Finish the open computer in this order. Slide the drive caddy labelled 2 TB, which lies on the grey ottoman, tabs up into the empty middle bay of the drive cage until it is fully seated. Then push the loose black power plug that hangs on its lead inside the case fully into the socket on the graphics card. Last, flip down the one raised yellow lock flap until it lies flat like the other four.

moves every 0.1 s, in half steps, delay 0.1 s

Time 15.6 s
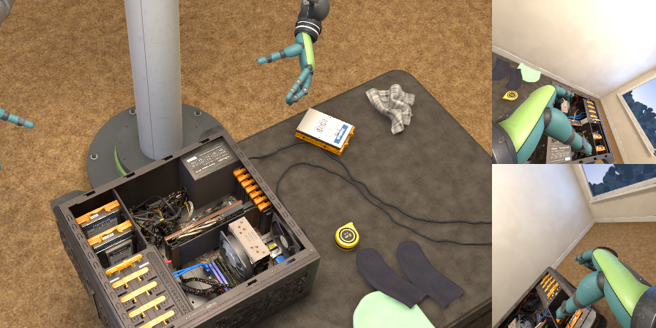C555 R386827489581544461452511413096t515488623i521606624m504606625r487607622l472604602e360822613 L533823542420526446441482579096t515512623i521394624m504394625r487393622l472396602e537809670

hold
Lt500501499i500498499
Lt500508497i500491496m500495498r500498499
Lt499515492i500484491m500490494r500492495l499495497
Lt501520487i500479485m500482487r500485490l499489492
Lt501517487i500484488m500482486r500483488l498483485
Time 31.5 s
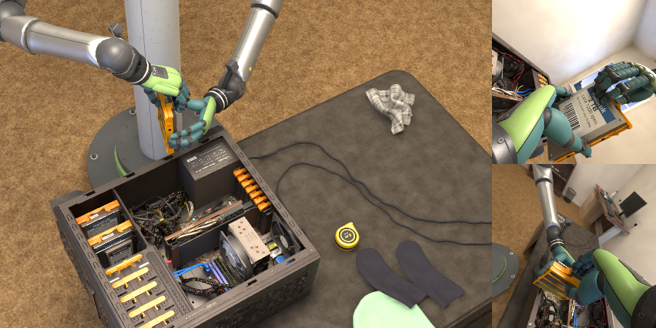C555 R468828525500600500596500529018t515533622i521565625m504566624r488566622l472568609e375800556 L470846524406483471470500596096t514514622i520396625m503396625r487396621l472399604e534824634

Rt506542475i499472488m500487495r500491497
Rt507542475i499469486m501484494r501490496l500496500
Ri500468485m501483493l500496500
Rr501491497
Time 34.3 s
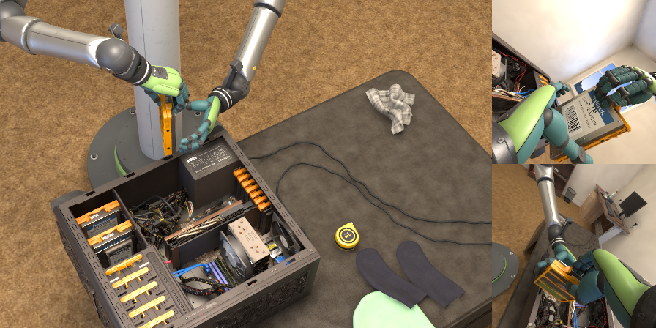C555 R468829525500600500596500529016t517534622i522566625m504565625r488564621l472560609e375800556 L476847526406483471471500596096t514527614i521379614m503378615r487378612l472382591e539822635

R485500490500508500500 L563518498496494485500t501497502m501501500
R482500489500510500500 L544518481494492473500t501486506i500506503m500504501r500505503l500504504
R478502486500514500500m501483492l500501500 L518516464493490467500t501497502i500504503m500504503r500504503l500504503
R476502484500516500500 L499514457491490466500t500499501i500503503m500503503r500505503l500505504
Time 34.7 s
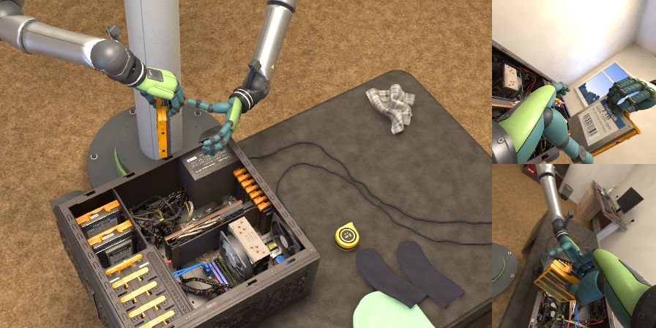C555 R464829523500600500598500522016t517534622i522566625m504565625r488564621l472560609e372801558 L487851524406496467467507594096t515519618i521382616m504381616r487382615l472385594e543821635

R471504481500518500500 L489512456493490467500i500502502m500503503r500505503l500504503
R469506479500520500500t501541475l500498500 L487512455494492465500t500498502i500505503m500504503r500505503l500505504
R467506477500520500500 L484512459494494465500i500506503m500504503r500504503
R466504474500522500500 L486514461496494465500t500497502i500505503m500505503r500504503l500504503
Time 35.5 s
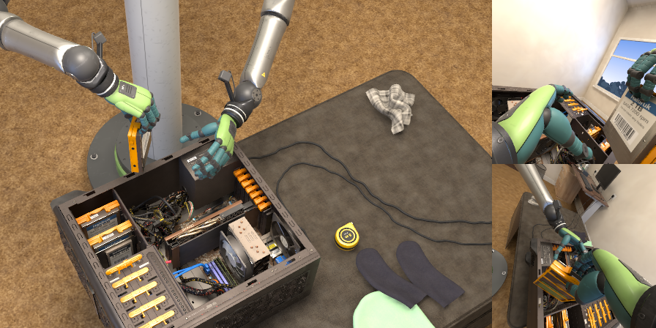C555 R451833513501600500600499491016t517534622i522565625m503565625r488564621l472561609e362802564 L483859506419541457470533589096t515516621i521391623m504392624r487393621l472396602e539823623

R474508472500524500500 L488512472498502463500t500493502i500505502m500505500r500503500
R476508470500524500500 L490512474497504465500m500505501r500504500
R478508470500522500500 L490512476498506463500t500498501m500504500
R478508472500522500500 L489512480500508464500t500497501i500504501m500505500r500504500
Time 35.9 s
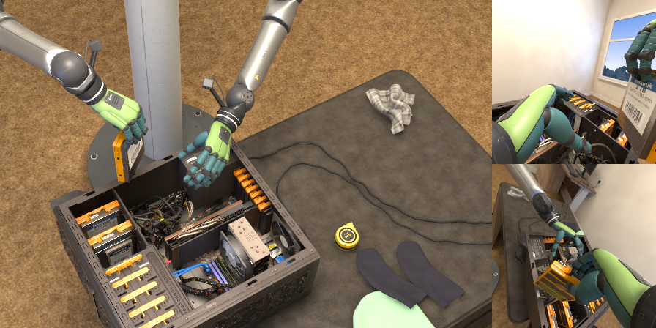C555 R445836506501600501596499472016t516534622i522565625m503565625r488564622l472561609e360802566 L480863499434563458484542589096t515509624i521396625m504399625r487398622l472397603e543821614

R478508470500522500500 L491510482502508464500t500493501m500501500r500503500l500496498
R478508470500522500500 L492510485502510464500t500480503i500510503m500503501r500504500e546460430
R479508468498524500500 L492510487499512465500t500497500i500504500m500504500r500503500l500501501e542454426
R481508469498524500500 L494508487499512465500t500500499i500502499m500505500r500505500l500507504e534452426
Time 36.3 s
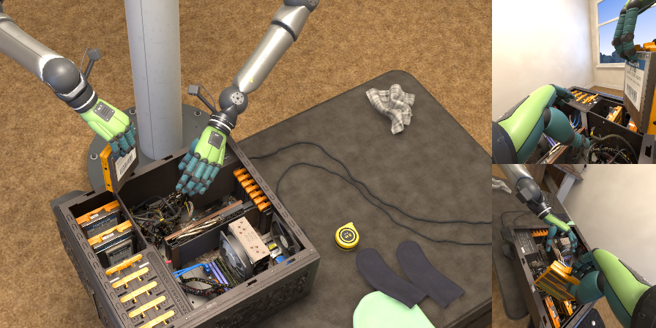C555 R441838500501600501591499458016t516534622i522565625m503565625r488564622l472561609e359803567 L478865496448577462500544590080t515497626i521403627m504402626r487402622l472394601e552813599

R481508469500522500500 L494506489501514466500i500500498m500504499l500510505e528450427
R483510469500522500500 L493506491503516466500t500499499i500504498m500505500r500504500l500508504
R482510471500522500500 L495506493503516468500t500497500i500501499r500503500l500503501
R484510473500522500500 L495504495501518468500t500496500i500504500m500504500r500504500l500502501
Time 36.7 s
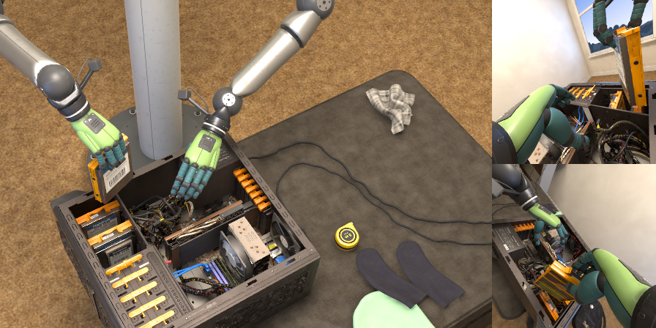C555 R437841493502600500582499442016t516534622i522565625m503565625r488564622l472561609e360804568 L477867493466588467520541589077t515499624i521407625m504408625r488407622l472404606e557802584

R484508473498520500500 L497502495501520468500t500493500i500504500m500502500l500505502
R484508473498518500500 L496500497503520470500t501478500i500512501m500506500r500504500l501507503
R484510475500518500500 L496500499503520470500t500498500i500503500m500503500r500503500
R487510478500516498500 L494500499503522470500t500493500i500505500m500504500r500505500l500505501
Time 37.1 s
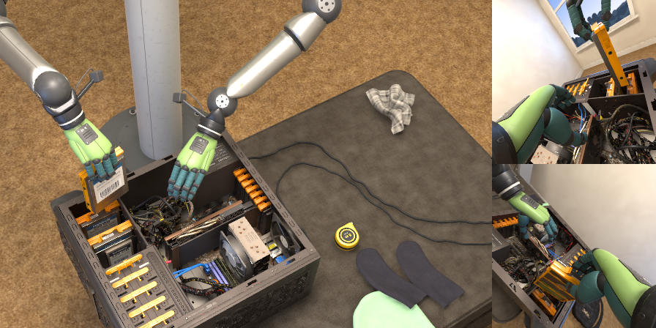C555 R433845486502600500571499430016t516534622i522565625m503565625r488564622l472561609e361805568 L477868493486595472544531584055t516484625i521416626m504414625r488412622l473410609e557792572

R489510480500514500500t500541477i498466483r501493498l501500500 L496498499502522472500t499506499i500501499
R489510482500514500500 L498496500502522472500t500500499i500501499m500502500l499500500
R490512484500512500500 L498496502502522474500t500499500i500501500r500503500l500503500
R492516489498510500500i499467483r501492497l501498499 L496494501504522474500t501486499i500506500m500504500r500505500l500505500e482444450
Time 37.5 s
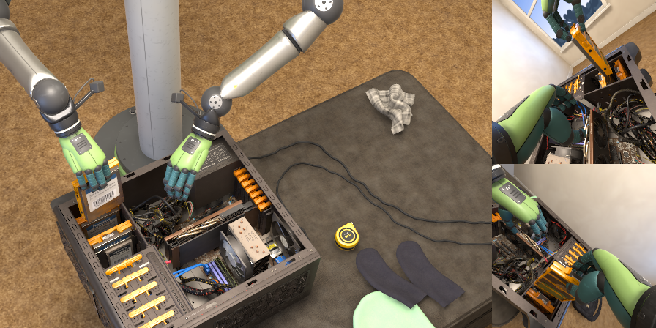C555 R431847483502600500564499423016t515533623i521565625m503565625r488565622l472561609e363806568 L476867493500597475561520577057t515488624i521417625m504416625r488416622l472413609e555782561

R497516493 L497496504504522476500t500498500i500504500m500505500l500504500e479446454
R498516498 L500496502503520480500t500499500i500505500m500505500r500505500l500503500
R500514500500500500500 L502496502503516484500t500501500i500501500m500502500l500503500
R500512502 L500496500502512486500t500489499i500505500m500501500r500504500l500505500
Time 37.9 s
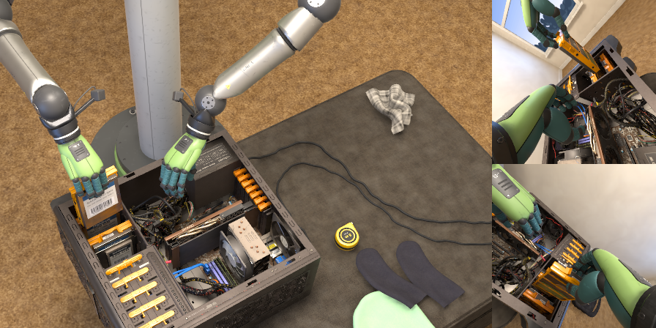C555 R430852481502600499562498421016t515533623i520565625m503565625r488564622l473560608e364807569 L477867494512596476574507566046t515483624i521422625m504421625r488422622l473419610e551772553

Rt502542476l499500500 L498498502502510488500t500499500i500502500m500502500r500502500l500500499
L498498502502510490500t500495500i500504500m500503500r500502500l500502500
Lt502479494i500513497m500509498
R500496500 Lt500503500i500501500m500503500
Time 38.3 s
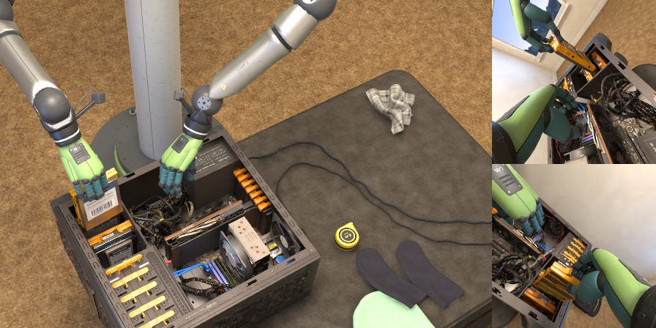C555 R430853481502600500562498421016t515533623i520565625m503565625r488564622l473560608e364807569 L476866494519595476580500560037t515476624i521426625m504423625r488425622l473421609e548768550

L500500502500500500500l500501500
hold
hold
L500500500
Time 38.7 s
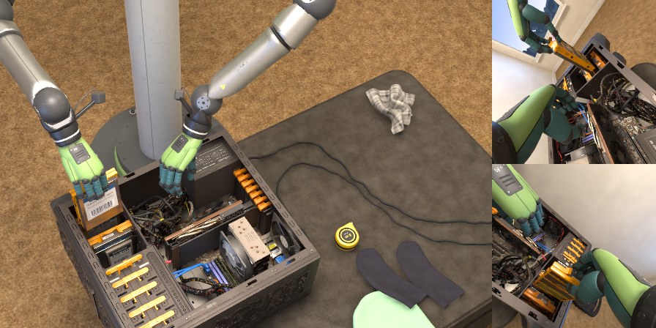C555 R430853481502600500562498421016t515533623i520565625m503565625r488564622l473560608e364807569 L476866494519595476580500560039t515480624i521427625m504426625r488425622l473423609e548768550

R500494500
hold
hold
R500494500
Rm502483492r500493498l498500500
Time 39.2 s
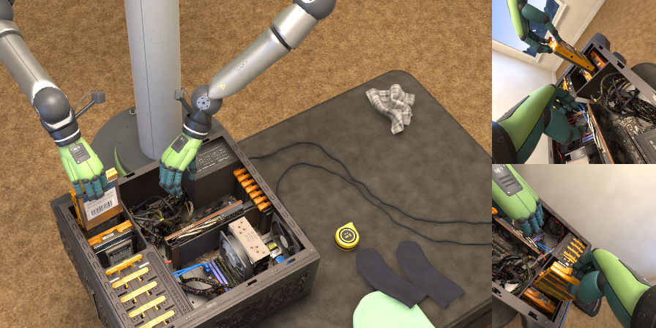C555 R430853481502600500562498421016t515533623i520565625m503565625r488564622l473560608e364807569 L476866494519595476580500560040t515481624i521426625m504426625r488425622l473423609e548768550

hold
R502504500500502500500
R504520499500508500500
R504532499500510502500
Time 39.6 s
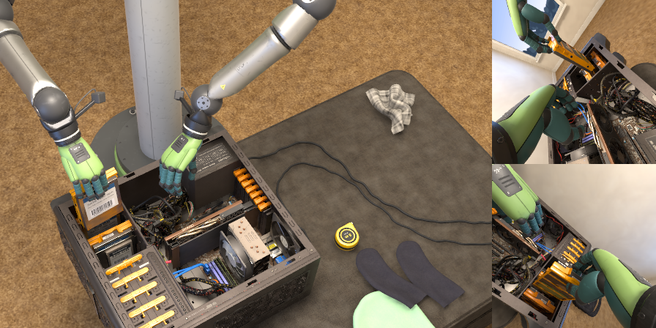C555 R430854481502600500561498420016t515533623i520565625m505565625r487565622l471561608e365808569 L476866494519595476580500560040t515481624i521426625m504426625r488425622l473423609e548768550

R502536498500508502500
R500534498
R500528500
R500516502t503542477m500484493r501492497
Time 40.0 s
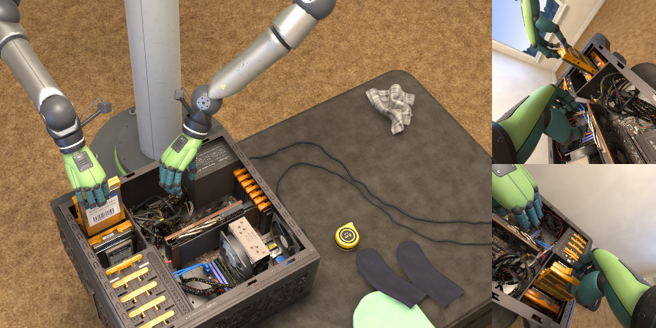C555 R430863481502600500557499418016t515533623i520565625m505565625r487565622l471561608e368810570 L476866494519595476580500560040t515481624i521426625m504426625r488425622l473423609e548768550

R500504502
R500498500
hold
Rm500484492l501500500
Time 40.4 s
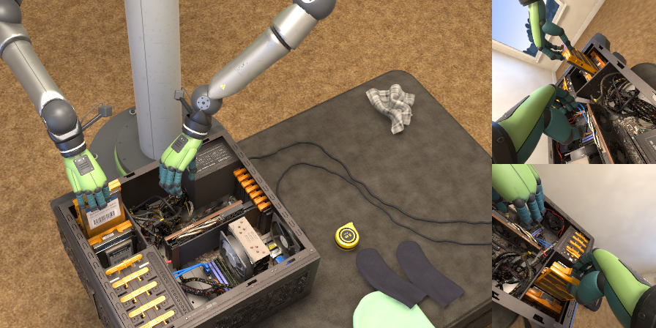C555 R430864481502600500557499418017t515533623i520564625m505565625r488565622l471561608e368810571 L476866494519595476580500560040t515481624i521426625m504426625r488425622l473423609e548768550

R500498500
R500502500
R500508500l500499500
R500508500
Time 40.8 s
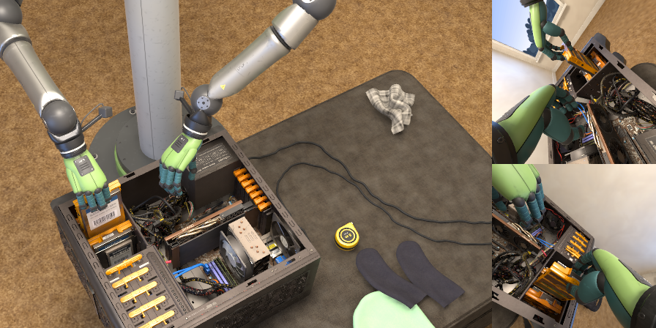C555 R430865481502600500557499418017t515533623i520564625m505565625r488565622l472561608e368810571 L476866494519595476580500560040t515481624i521426625m504426625r488425622l473423609e548768550

R500508500
R500506500
R500508502
R502512502
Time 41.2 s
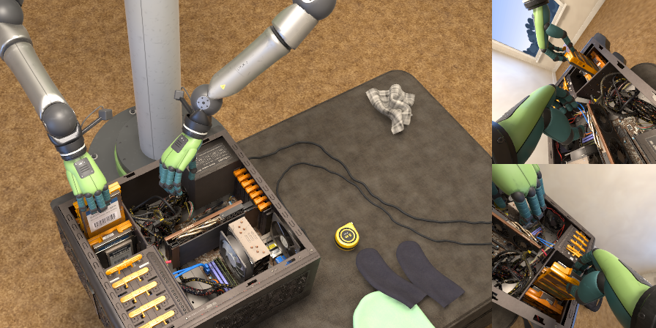C555 R431867481502600499557498418016t515533623i520564625m505565625r488564622l472560608e369810571 L476866494519595476580500560040t515481624i521426625m504426625r488425622l473423609e548768550

R498516502
R498500500
hold
R498500500
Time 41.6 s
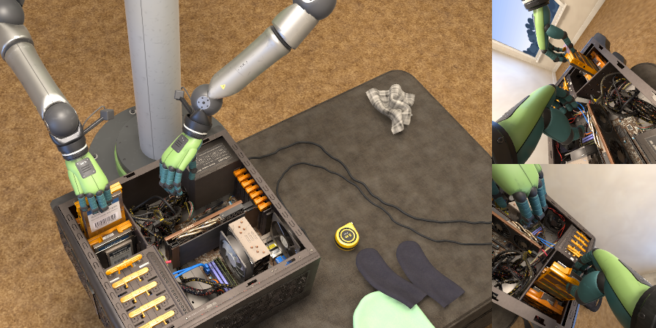C555 R431867481501600499557499418017t515533623i520564625m505565625r488564622l472560608e369810571 L476866494519595476580500560040t515481624i521426625m504426625r488425622l473423609e548768550

hold
Rt504542476i499467482r500493498l501500500
hold
R498500502
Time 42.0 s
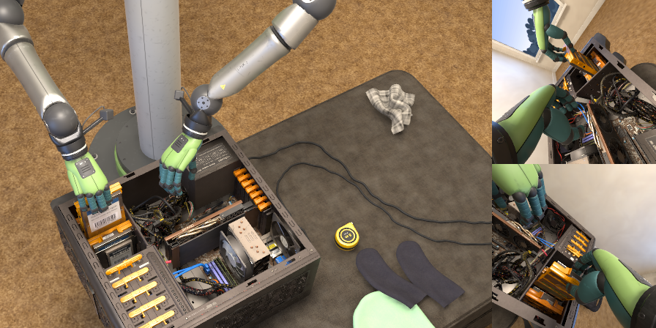C555 R431867481501600499557499418017t516533623i521564625m505564625r488564622l472560608e369811571 L476866494519595476580500560040t515481624i521426625m504426625r488425622l473423609e548768550

R496496501500502498500
R496494501
R498496502500502500500
R500500502
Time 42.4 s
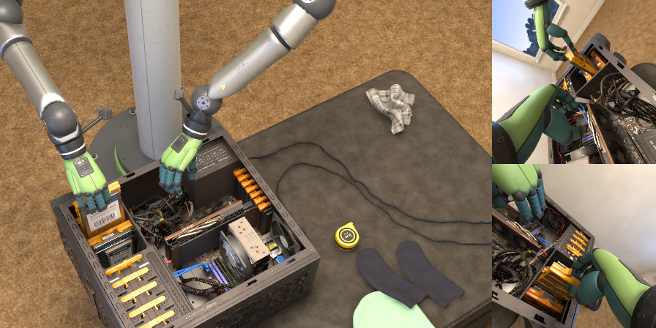C555 R430867481501600499556499417017t515533623i522564625m506564625r487565622l472561608e368811571 L476866494519595476580500560040t515481624i521426625m504426625r488425622l473423609e548768550

R502502500
R500506500
R500510500
R498514502
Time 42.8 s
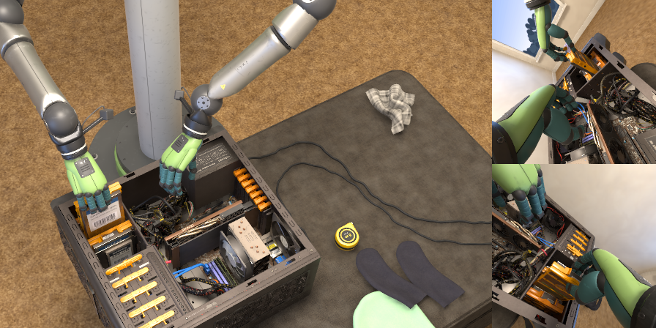C555 R431867481502600499556498417016t516533623i522564625m506564625r487564622l473560608e369811571 L476866494519595476580500560040t515481624i521426625m504426625r488425622l473423609e548768550

R500500500
R498500502
hold
hold
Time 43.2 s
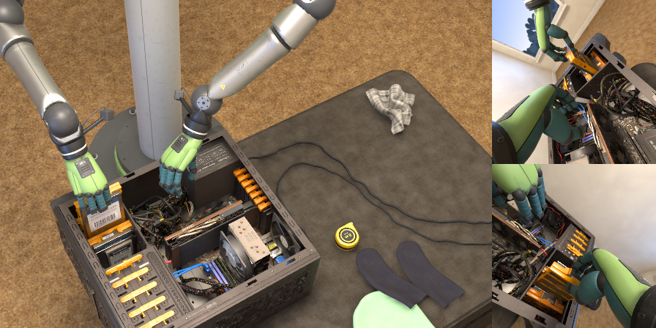C555 R430867481501600499555499417017t516533623i522564625m506564625r487564622l473560608e369811571 L476866494519595476580500560040t515481624i521426625m504426625r488425622l473423609e548768550

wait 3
R498502500
R498506502
R498508502t504542476m499484492r501492497
R504508503502500498500
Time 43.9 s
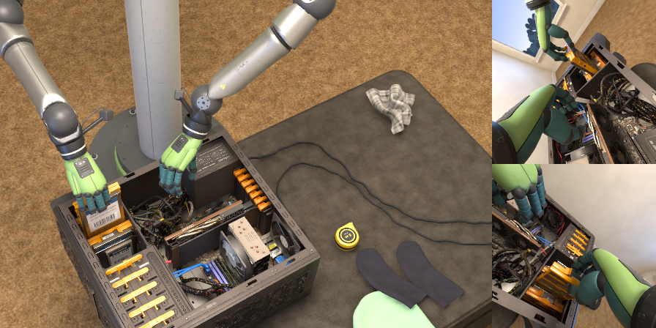C555 R430868481501600499555498417017t515533623i522564625m505565625r487565622l472561608e368811572 L476866494519595476580500560040t515481624i521426625m504426625r488425622l473423609e548768550

R504510503
hold
hold
R502496500
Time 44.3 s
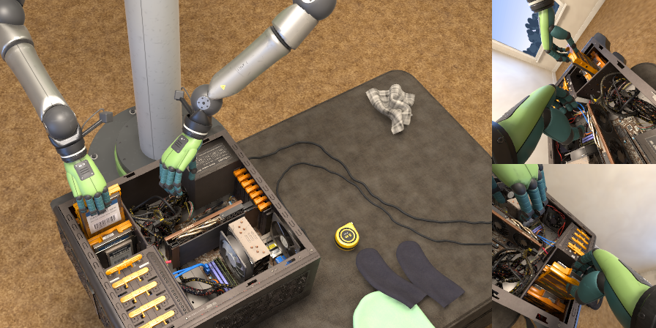C555 R430870481502600500555499417017t515533623i521564625m504564624r488564622l473560608e369811572 L476866494519595476580500560040t515481624i521426625m504426625r488425622l473423609e548768550

R502498500
hold
hold
R500498500
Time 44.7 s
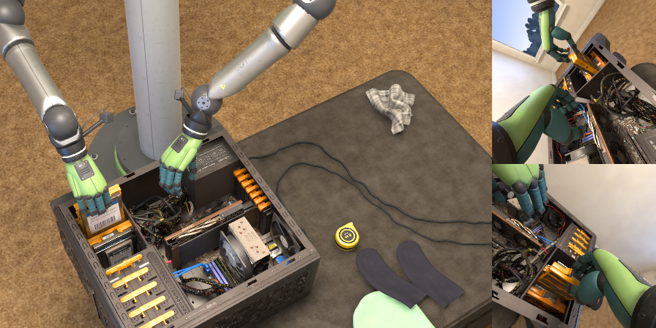C555 R430870481502600499555499417017t515533623i521564625m504564624r488564622l473560608e369811572 L476866494519595476580500560040t515481624i521426625m504426625r488425622l473423609e548768550

R502510500
R502526498
R502536498
R502540500
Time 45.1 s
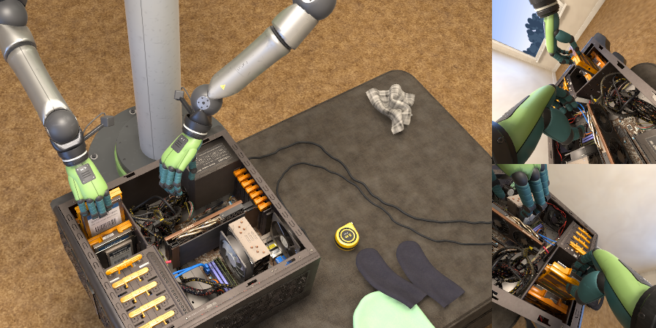C555 R430875481502600500555499417017t515533623i521564625m504564624r488564622l473560608e371812572 L476866494519595476580500560040t515481624i521426625m504426625r488425622l473423609e548768550

R502542500
R500542500
R500540500
R500536500
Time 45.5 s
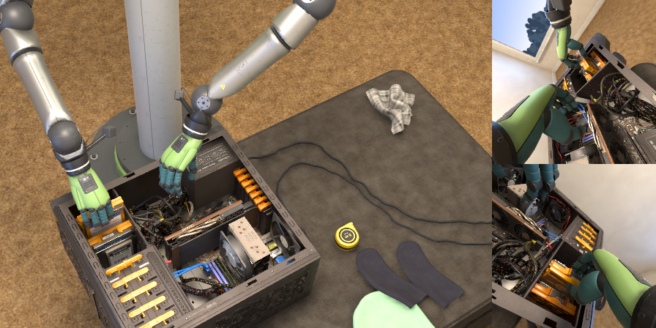C555 R430885481502600500555499417017t515533623i521564625m504564624r488564622l473560608e376813571 L476866494519595476580500560040t515481624i521426625m504426625r488425622l473423609e548768550

R500528500t506543476i498467482
R500520500
hold
R500500500
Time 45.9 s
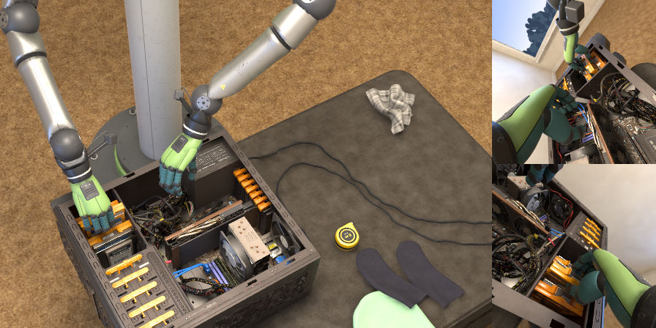C555 R431891481502600500555499417017t516533623i521564625m504564624r488564622l473560608e378813570 L476866494519595476580500560040t515481624i521426625m504426625r488425622l473423609e548768550

R500496500
hold
Rt504540478i499469484m501485493r500494498l499500501
R500500500t503534484i499473487m501487494r500495498
R500502500t501524491i499480492m501491496r500496499
Rt501508498i501493498m500497499r500499500l501500500
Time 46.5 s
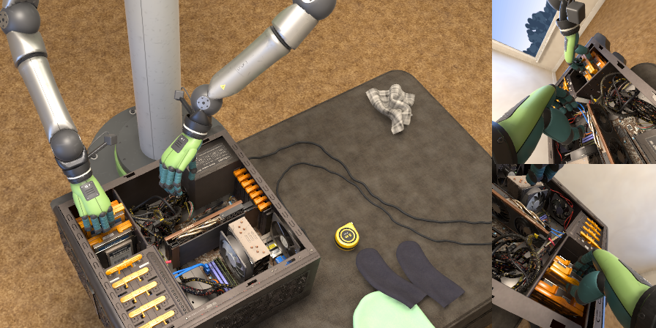C555 R431891481502600500555499417017t515532623i518564625m504564624r487564622l472559609e378813570 L476866494519595476580500560040t515481624i521426625m504426625r488425622l473423609e548768550

Rt501500500i502500500m499500500r501500500l501501499
Rt501500500i501501500m499501500r501501500l500502499
Rt500501499i501500500l500502500
Rt500502499i501501500m500501500r500501500l500502500
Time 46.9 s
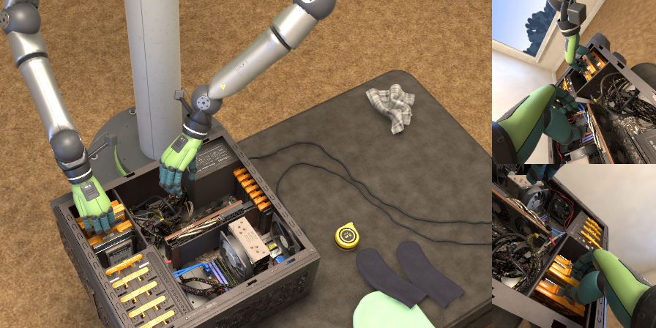C555 R431891481502600500555498417022t516529624i520566625m503566625r488565622l472561608e378813570 L476866494519595476580500560040t515481624i521426625m504426625r488425622l473423609e548768550

Rt500498499i501503500m500503500r500504500l500505500
Rt500495500i500503500l500509501
Rt500494501i500503500m501503500r499504500l500509501
Rt500495501i500503500m501503500r499504500l500508501
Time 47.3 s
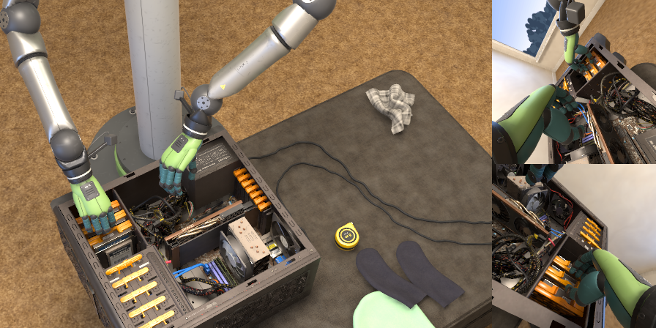C555 R431891481502600500555499417026t516527623i521568625m503568625r488569622l472568609e378813570 L476866494519595476580500560040t515481624i521426625m504426625r488425622l473423609e548768550

hold
R500496502496500499500
R499490504494502497500t499502500i500498500m500498500r500497500l500498500
R499486506491502494500t500509499i500496500m500498500l500497500
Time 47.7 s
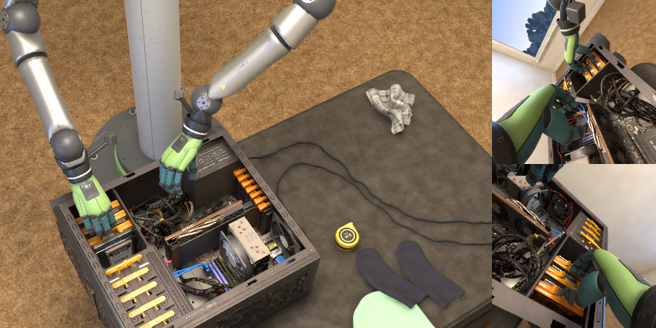C555 R431890481502600498555497417033t515523624i521571625m504571625r487572622l472574609e377814572 L476866494519595476580500560040t515481624i521426625m504426625r488425622l473423609e548768550

R501486506489500494500t500501500i500499500m500499500l500498500
R501492508487502492500t500503500i500496500m500496500r500494500l500495500
R501500508485502492500t500504501i500493500m500493500l500492500
R501504508487502492500i500494500m500495500l500495500
